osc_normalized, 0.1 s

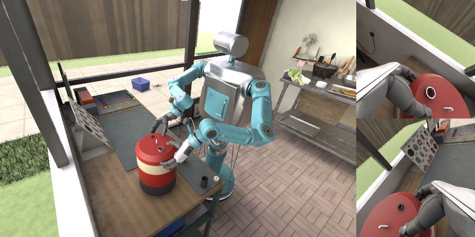R 632 85 278, 68 51 -53, 26 -84 -48, 80, tips 15 -1 125, 21 94 125, 4 94 125. L 670 229 280, 31 -80 -52, -65 -57 49, 78, tips 15 1 125, 21 -92 125, 4 -93 125. Base. Camera 971 702 832, -50 -67 -55, -82 58 5

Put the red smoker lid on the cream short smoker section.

[0.000, 0.000, 0.000, 0.000, 0.000, 0.000, -0.36, 0.000, 0.000, 0.000, 0.000, 0.000, 0.000, 0.000, 0.000, 0.000, 0.000, 0.000, 0.000, 0.000, 0.000, 0.000, -0.32, 0.000, 0.000, 0.000, 0.000, 0.000, 0.000, 0.000, 0.000, 0.000, 0.000, 0.000, 0.000]
